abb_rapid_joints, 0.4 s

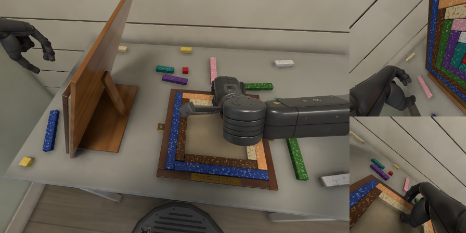R joints 94 35 -96 131 23 -94 98, 489 -77 837, 34 0 -94, 94 -1 34, 35, tips 15 21 125, 24 71 125, 6 71 125, -10 40 63, -21 39 57. L joints 65 81 -31 110 83 -79 16, 479 405 954, 1 0 -100, -98 17 -1, 34, tips 15 -22 125, 24 -72 126, 6 -72 126, -10 -40 66, -21 -38 59. Torso joints 175. Base. Head 6 47. Camera 157 10 1241, 54 7 -84, 10 -99 -2
T_ROB_R: MoveAbsJ [93.6,34.7,-96.4,130.7,22.9,-93.6,97.6], vmax, fine, tool0;
T_ROB_R: g_MoveTo 34.9;
T_ROB_R: Set_thumb [15.2,21.3,124.6];
T_ROB_R: Set_index [23.6,71.1,125.4];
T_ROB_R: Set_middle [6.4,71.1,125.1];
T_ROB_R: Set_ring [-9.7,40.4,63.1];
T_ROB_R: Set_little [-21.3,39.0,57.1];
T_ROB_L: MoveAbsJ [65.5,80.5,-31.4,109.7,82.7,-78.8,15.7], vmax, fine, tool0;
T_ROB_L: g_MoveTo 34.5;
T_ROB_L: Set_thumb [15.1,-22.2,124.6];
T_ROB_L: Set_index [23.8,-71.8,126.0];
T_ROB_L: Set_middle [6.0,-71.6,125.6];
T_ROB_L: Set_ring [-9.8,-40.1,66.1];
T_ROB_L: Set_little [-21.3,-38.5,59.0];
Set_torso [174.5];
Set_base [0.0,0.0,0.0];
Set_head [6.1,47.1];

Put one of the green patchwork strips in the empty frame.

T_ROB_R: MoveAbsJ [100.6,51.8,-93.4,137.7,35.7,-73.6,80.4], vmax, fine, tool0;
T_ROB_R: g_MoveTo 34.4;
T_ROB_R: Set_thumb [15.2,22.4,124.6];
T_ROB_R: Set_index [23.6,71.5,125.4];
T_ROB_R: Set_ring [-9.7,40.5,65.7];
T_ROB_R: Set_little [-21.3,39.0,59.1];
T_ROB_L: MoveAbsJ [65.7,80.5,-31.2,109.9,82.7,-79.0,15.9], vmax, fine, tool0;
T_ROB_L: Set_thumb [15.2,-22.3,124.6];
T_ROB_L: Set_index [23.8,-72.2,125.9];
T_ROB_L: Set_ring [-9.9,-40.1,65.6];
T_ROB_L: Set_little [-20.7,-38.6,58.5];
